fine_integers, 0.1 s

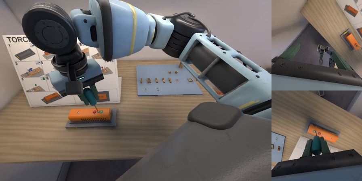R 472 -37 141, 1 0 -100, -6 100 0, 25. L 469 289 265, 0 0 -100, 0 -100 0, 110. Base. Head -34 48. Camera 219 -44 410, 55 -38 -74, -56 -83 0
47243,-3670,14069,-981,31349,25,2462,46898,28853,26509,31409,5,-8,11000,0,0,0,-5994,8402

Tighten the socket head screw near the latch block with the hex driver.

47244,-3667,14123,6064,30769,8,44,46893,28853,26503,31411,6,-8,11000,8,3,0,-5987,8401
